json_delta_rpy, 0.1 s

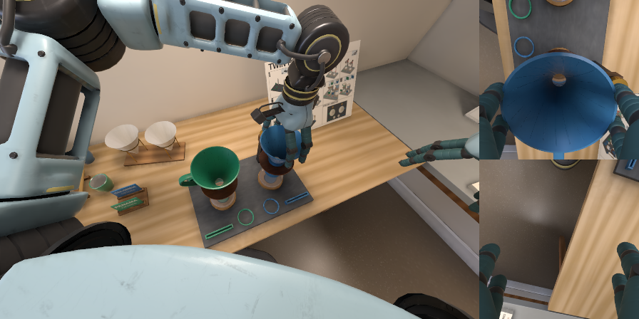R 363 -379 1021, 0 0 -100, 63 78 0, 112, tips 19 -66 131, 19 66 132, -19 66 132, -19 -66 131. L 400 -40 1012, 0 -1 -100, 83 55 0, 104, tips 19 60 132, 19 -61 132, -19 -61 132, -19 60 132. Base. Head 12 57. Camera 121 12 1341, 53 11 -84, 20 -98 0

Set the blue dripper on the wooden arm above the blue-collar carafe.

{"left": {"grip": 0.80}}
